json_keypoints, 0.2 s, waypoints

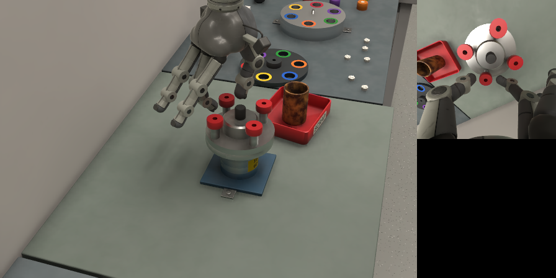R 581 -129 147, 0 0 -100, 58 81 0, 43, tips 0 -35 176, 30 125 157, 0 31 178, -30 122 159. Camera 325 706 711, 26 -75 -61, -95 -31 -2
{"arm": {"points": [581.6, -128.9, 266.7, 563.1, -154.7, 146.8, 599.9, -103.6, 146.6], "thumb": [0.0, -34.9, 176.3], "index": [30.3, 124.6, 156.9], "middle": [0.0, 31.3, 177.6], "ring": [-30.3, 122.0, 159.4]}}

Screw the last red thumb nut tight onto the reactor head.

{"arm": {"points": [583.1, -128.9, 266.5, 566.3, -152.2, 146.6, 598.8, -105.5, 146.5], "thumb": [0.0, -29.5, 175.3], "index": [30.3, 125.2, 156.7], "middle": [0.0, 28.3, 177.6], "ring": [-30.3, 125.6, 155.9]}}
